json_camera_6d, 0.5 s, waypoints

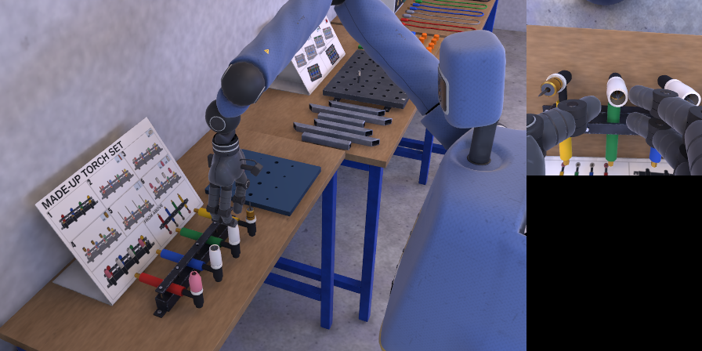R -75 89 1362, 5 83 56, -45 52 -73, 27, tips 0 -25 176, 15 24 178, -15 24 178. Base. Camera 998, -5 -81 -58
{"arm": {"position": [-0.075, 0.089, 1.362], "rotation": [0.892, 0.218, -0.395, -0.449, 0.516, -0.729], "gripper": 0.027, "thumb": [0.000, -0.025, 0.176], "index": [0.015, 0.024, 0.178], "middle": [-0.015, 0.024, 0.178]}, "base": [0.000, 0.000, 0.000]}

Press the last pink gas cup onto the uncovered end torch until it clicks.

{"arm": {"position": [-0.076, -0.002, 1.530], "rotation": [0.892, 0.218, -0.396, -0.449, 0.525, -0.723], "gripper": 0.028, "thumb": [0.000, -0.026, 0.176], "index": [0.015, 0.024, 0.178], "middle": [-0.015, 0.024, 0.178]}, "base": [0.000, 0.000, 0.000]}
